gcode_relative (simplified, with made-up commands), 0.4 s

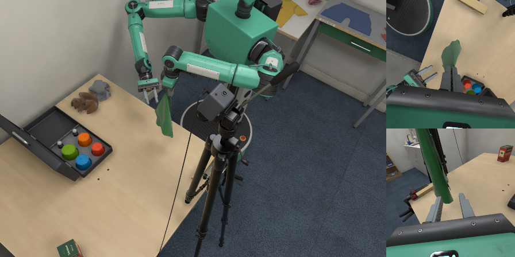R 597 -21 225, 35 89 -31, 93 -37 -1, 37. L 594 120 420, -1 -1 -100, 86 52 -1, 2. Base. Camera 1176 810 1418, -44 -39 -81, -76 64 11

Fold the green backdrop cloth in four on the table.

T1 G91 G1 X8.6 Y27.6 Z-0.8 A-0.2 B-0.3 C0.0 S32.1
T2 G91 G1 X0.0 Y0.0 Z0.0 A0.0 B0.0 C0.0 S0.7
